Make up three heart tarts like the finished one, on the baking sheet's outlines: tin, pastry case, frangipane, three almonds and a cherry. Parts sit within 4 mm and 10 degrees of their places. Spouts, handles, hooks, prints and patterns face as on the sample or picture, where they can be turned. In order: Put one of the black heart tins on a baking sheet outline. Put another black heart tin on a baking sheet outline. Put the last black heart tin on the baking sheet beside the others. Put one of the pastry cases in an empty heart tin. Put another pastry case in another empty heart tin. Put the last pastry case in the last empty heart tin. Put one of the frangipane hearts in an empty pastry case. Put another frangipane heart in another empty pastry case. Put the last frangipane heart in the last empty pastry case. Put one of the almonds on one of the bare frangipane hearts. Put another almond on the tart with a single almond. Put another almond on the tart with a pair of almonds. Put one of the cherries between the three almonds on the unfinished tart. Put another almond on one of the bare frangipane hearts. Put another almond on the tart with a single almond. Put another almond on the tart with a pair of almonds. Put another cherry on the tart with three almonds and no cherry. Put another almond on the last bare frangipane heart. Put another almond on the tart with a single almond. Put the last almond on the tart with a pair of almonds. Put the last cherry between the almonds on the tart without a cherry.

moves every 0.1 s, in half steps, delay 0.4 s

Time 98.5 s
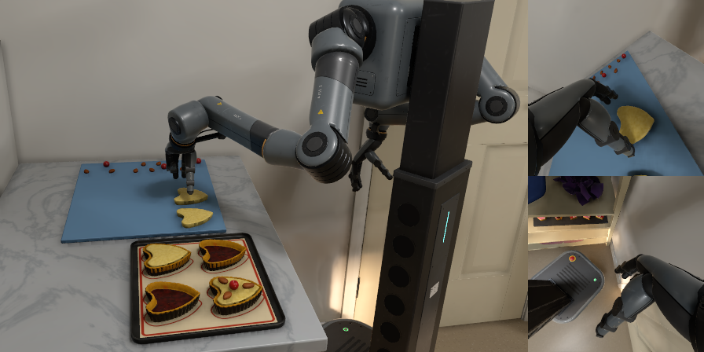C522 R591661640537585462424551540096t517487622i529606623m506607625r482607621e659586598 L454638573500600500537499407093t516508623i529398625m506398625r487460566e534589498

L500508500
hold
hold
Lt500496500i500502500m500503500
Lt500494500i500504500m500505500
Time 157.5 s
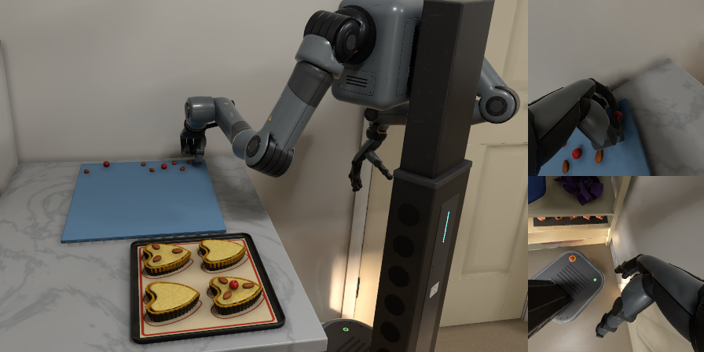C522 R591661640537585462424551540096t517487622i529606623m506607625r482607621e660586598 L454648637500600500536500407004t517469607i525442609m506457570r487459561e508604537

L500450443
L498462413
L498480394501498498500
L498492389
L498498389500498500500
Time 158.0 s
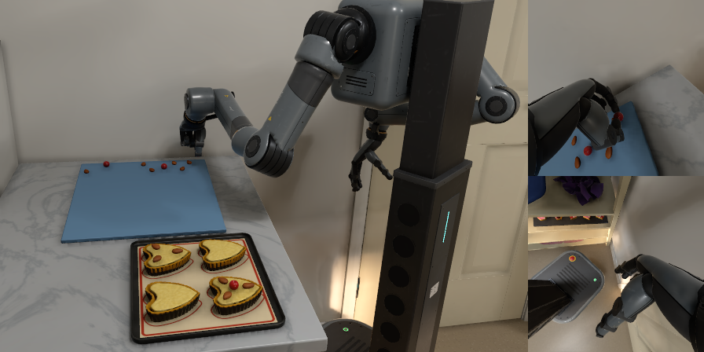C522 R591661640537585461424551540096t517487622i529606623m506607625r482607621e660586598 L454638633500600500536500407003t517469608i525443609m506457570r487459561e508602532

L497498391498498499500
L499500392498498499500
L497500391498496499500e554468441
L497500391500496500500
L497500391500496500500
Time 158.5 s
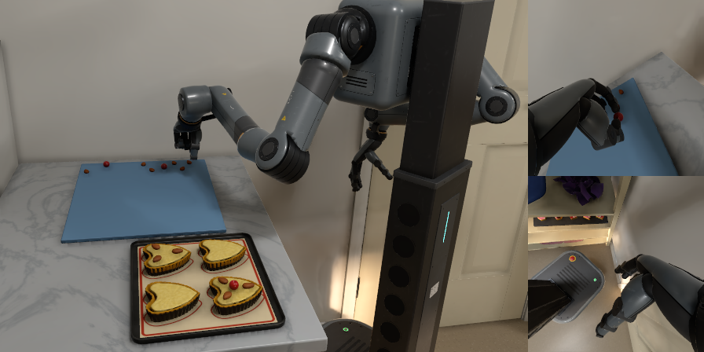C522 R591661640537585461424551540096t517487622i529606623m506607625r482607621e659586598 L454634604500600501538501407003t517470608i525443609m506457570r487459561e518595510

L499500392
L499500392498496499500
L498500389
L497500391500496500500
L497500391500496500500
